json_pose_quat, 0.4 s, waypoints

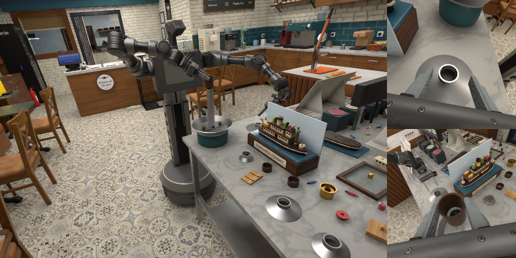R 516 54 415, 34 75 -57, 91 -42 0, 47. L 516 451 81, 0 -82 -58, -100 0 1, 68. Base. Camera 1598 -412 680, -85 28 -44, 35 93 -9
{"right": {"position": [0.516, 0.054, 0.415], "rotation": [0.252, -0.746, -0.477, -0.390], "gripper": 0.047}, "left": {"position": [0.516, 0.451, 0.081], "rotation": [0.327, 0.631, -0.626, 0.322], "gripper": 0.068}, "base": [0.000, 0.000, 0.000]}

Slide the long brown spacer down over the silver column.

{"right": {"position": [0.518, 0.055, 0.263], "gripper": 0.042}}
